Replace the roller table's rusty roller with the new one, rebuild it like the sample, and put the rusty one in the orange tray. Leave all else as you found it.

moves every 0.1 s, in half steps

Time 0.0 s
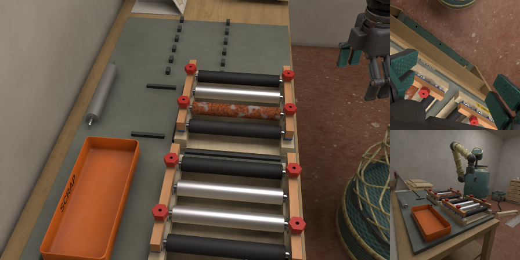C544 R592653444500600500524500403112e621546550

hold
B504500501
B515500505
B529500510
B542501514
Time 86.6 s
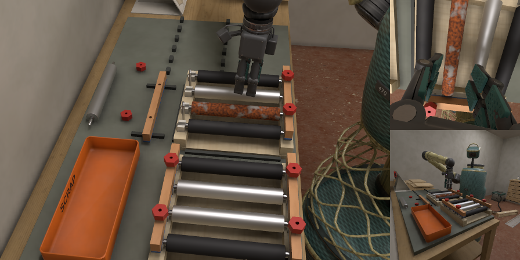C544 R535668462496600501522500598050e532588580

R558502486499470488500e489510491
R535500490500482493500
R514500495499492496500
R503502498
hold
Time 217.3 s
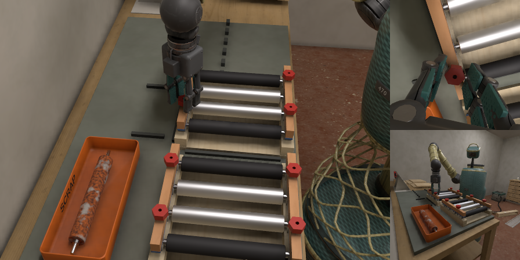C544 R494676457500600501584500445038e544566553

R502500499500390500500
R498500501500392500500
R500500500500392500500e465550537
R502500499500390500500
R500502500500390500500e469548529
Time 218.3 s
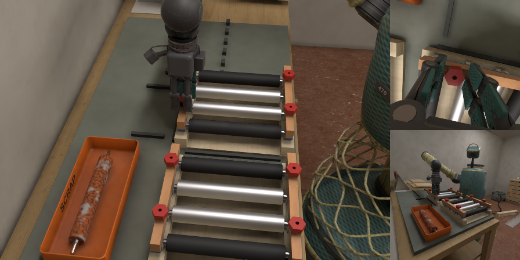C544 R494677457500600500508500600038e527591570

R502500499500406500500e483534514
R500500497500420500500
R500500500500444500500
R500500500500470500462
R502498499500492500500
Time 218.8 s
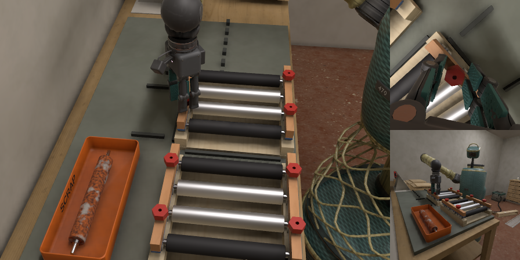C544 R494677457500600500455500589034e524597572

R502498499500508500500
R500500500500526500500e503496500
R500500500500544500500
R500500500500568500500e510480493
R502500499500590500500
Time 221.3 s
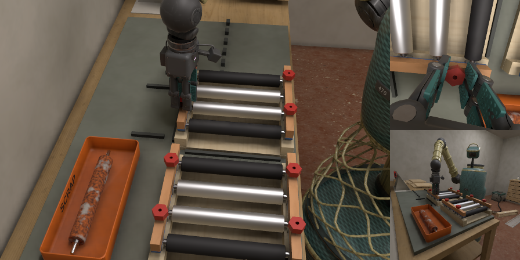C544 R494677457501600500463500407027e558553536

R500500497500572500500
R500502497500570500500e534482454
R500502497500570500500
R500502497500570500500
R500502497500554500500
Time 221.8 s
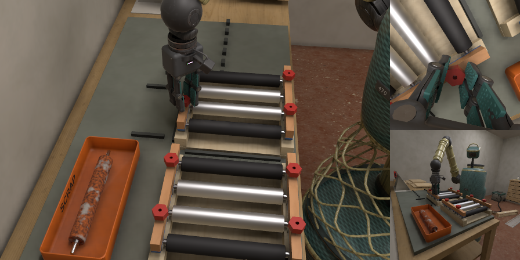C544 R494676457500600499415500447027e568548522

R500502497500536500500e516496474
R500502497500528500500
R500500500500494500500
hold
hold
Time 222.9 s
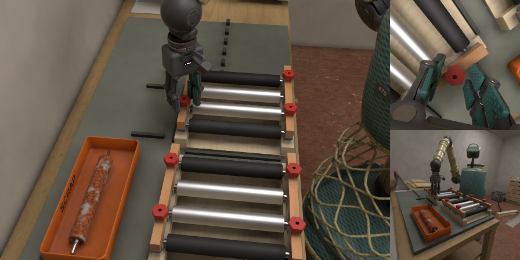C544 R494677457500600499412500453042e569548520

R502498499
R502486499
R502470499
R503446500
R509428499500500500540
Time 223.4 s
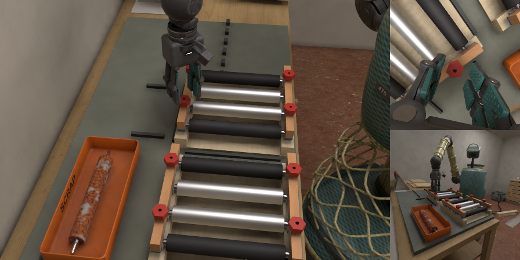C544 R494668457500600499412500453042e572546522

R520416498502500499540
R532412497503500500540e551472520
R537418496501500502530
R535430497500500500500
R525452497
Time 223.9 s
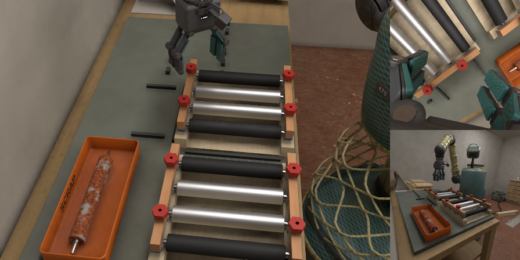C544 R503646456499600500412499453090e586538527

R515472497
R506486498
hold
hold
hold
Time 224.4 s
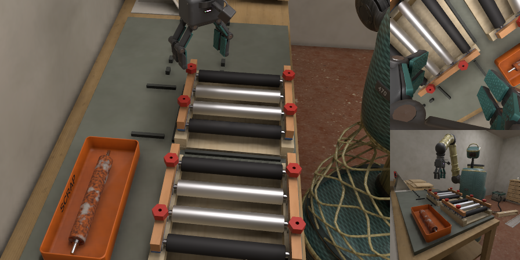C544 R504644456500600500412500453090e589537527

hold
hold
hold
hold
hold
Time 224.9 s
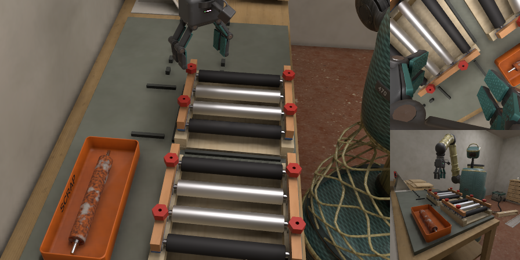C544 R504644456500600500412500453090e589537527

hold
hold
hold
hold
hold
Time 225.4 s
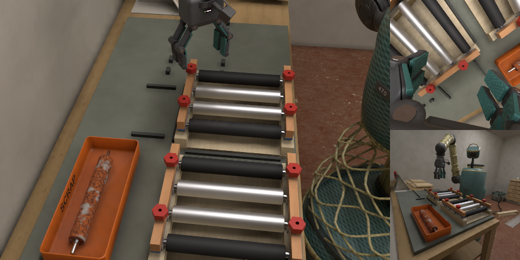C544 R504644456500600500412500453090e589537527

done
